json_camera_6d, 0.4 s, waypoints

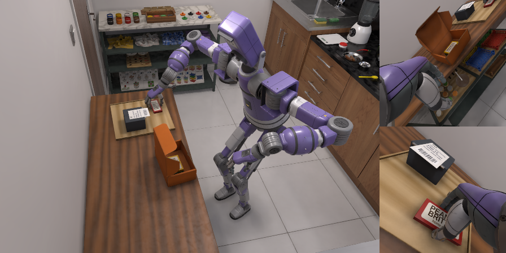R -214 -129 1856, -2 74 67, -93 22 -28, 53, tips 15 9 125, 21 76 126, 4 78 125, -12 78 122. L 220 189 1338, -2 74 68, 99 11 -9, 40, tips 15 -19 124, 21 -74 126, 4 -75 126, -13 -75 122. Base. Camera 2030, 2 -74 -67
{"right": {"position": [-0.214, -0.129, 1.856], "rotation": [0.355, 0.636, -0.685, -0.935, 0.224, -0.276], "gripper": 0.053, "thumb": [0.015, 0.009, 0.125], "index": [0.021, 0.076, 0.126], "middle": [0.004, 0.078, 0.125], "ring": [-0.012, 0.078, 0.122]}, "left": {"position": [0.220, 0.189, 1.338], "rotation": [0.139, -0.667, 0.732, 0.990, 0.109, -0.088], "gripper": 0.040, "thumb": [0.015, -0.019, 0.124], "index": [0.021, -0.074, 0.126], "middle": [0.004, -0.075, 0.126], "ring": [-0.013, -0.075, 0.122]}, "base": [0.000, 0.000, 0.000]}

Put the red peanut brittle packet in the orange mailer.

{"right": {"position": [-0.214, -0.129, 1.856], "rotation": [0.355, 0.636, -0.685, -0.935, 0.224, -0.276], "gripper": 0.035, "thumb": [0.016, 0.025, 0.124], "index": [0.021, 0.068, 0.125], "middle": [0.005, 0.072, 0.124], "ring": [-0.012, 0.076, 0.121]}, "left": {"position": [0.220, 0.189, 1.339], "rotation": [0.139, -0.667, 0.732, 0.990, 0.109, -0.088], "gripper": 0.040, "thumb": [0.015, -0.019, 0.124], "index": [0.021, -0.074, 0.126], "middle": [0.004, -0.075, 0.126], "ring": [-0.013, -0.075, 0.122]}, "base": [0.000, 0.000, 0.000]}
